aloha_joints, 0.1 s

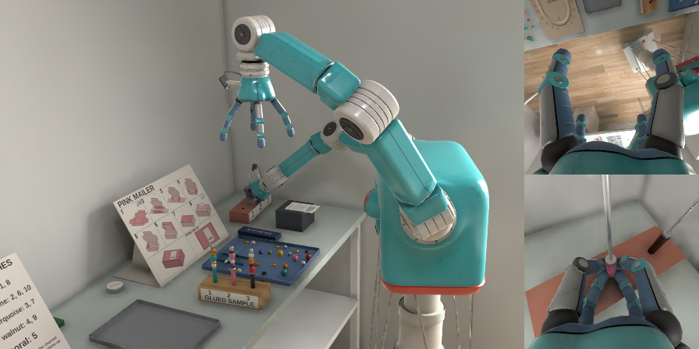R joints 72 69 -114 60 -141 30 62, 596 -691 887, 57 -56 -59, -80 -21 -57, 12, tips 0 -12 122, 11 0 122, 0 13 122, -14 0 122. L joints 150 61 -116 65 -41 115 -45, 401 289 1399, 1 0 -100, 25 -97 1, 126, tips 0 73 123, 73 0 123, 0 -73 123, -73 0 123. Torso joints 463. Base. Camera 203 1512 1713, 15 -94 -31, -99 -14 -4
[2.622, 1.063, -2.017, 1.135, -0.722, 2.007, -0.791, 1.00, 0.000, 0.073, 0.123, 0.073, 0.000, 0.123, 0.000, -0.073, 0.123, -0.073, 0.000, 0.123, 1.263, 1.201, -1.989, 1.045, -2.459, 0.521, 1.079, 0.09, 0.000, -0.012, 0.122, 0.011, 0.000, 0.122, 0.000, 0.013, 0.122, -0.014, 0.000, 0.122, 0.463, 0.000, 0.000, 0.000]

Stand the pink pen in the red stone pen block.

[2.621, 1.063, -2.017, 1.134, -0.722, 2.007, -0.792, 1.00, 0.000, 0.073, 0.123, 0.073, 0.000, 0.123, 0.000, -0.073, 0.123, -0.073, 0.000, 0.123, 1.270, 1.206, -1.991, 1.053, -2.449, 0.522, 1.069, 0.12, 0.000, -0.014, 0.122, 0.013, 0.000, 0.122, 0.000, 0.016, 0.122, -0.016, 0.000, 0.122, 0.463, 0.000, 0.000, 0.000]
